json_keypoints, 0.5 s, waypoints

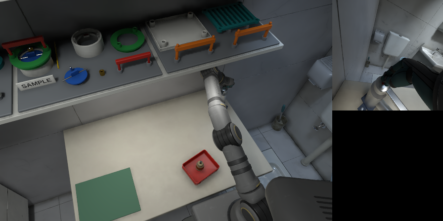R 628 -183 158, 32 -15 -94, -42 -91 0, 0, tips 13 43 102, 19 42 105, 4 35 100. Base. Camera -10 374 1053, 54 -21 -81, -34 -94 1
{"arm": {"points": [589.2, -164.8, 270.4, 631.9, -173.7, 158.2, 623.4, -191.8, 158.2], "thumb": [13.3, 42.6, 102.0], "index": [18.7, 42.2, 105.1], "middle": [4.4, 35.1, 100.0]}, "base": [0.0, 0.0, 0.000]}

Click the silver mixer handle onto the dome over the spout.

{"arm": {"points": [589.9, -164.3, 280.5, 641.3, -156.6, 168.6, 617.0, -207.9, 168.4], "thumb": [12.4, 8.5, 104.7], "index": [19.2, 67.3, 105.6], "middle": [2.8, 70.1, 105.1]}}
